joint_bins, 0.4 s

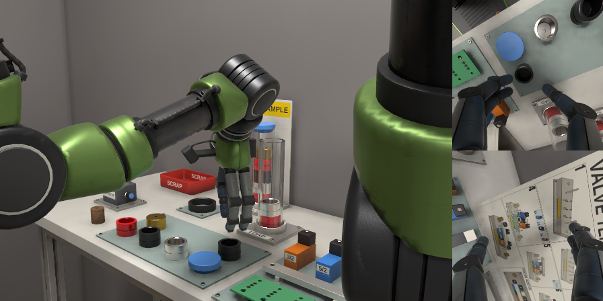R joints -12 12 108 14 -110 26, 618 -93 173, 72 10 -69, 69 -28 67, 126, tips 0 -75 146, 12 74 147, -12 74 147. L joints -15 5 103 -36 -90 -119, 521 175 72, 0 0 -100, 61 79 0, 47, tips 0 33 146, 12 -31 146, -12 -31 146. Torso joints 675. Camera -72 -238 335, 80 57 -20, 58 -81 0

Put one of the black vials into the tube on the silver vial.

128 128 128 128 128 128 255 128 128 128 128 128 128 128 128 128 128 125 127 128 130 130 94 128 128 128 128 128 128 128 128 128 128
